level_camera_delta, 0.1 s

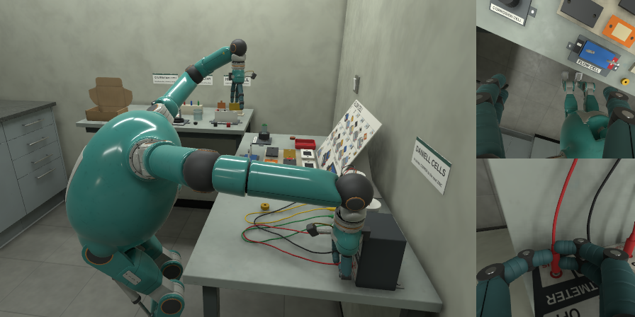R 243 506 604, 10 96 26, 14 -27 95, 2, tips 0 -12 128, 12 6 129, -12 10 130. L 0 293 1433, -1 100 0, 22 0 -98, 126, tips 0 75 145, 12 -74 147, -12 -74 147. Base. Camera 535, 0 37 93, 100 0 0

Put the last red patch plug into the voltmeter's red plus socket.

R508500499500500500498t500520485i500484489m500481488 L501500500 B500500500
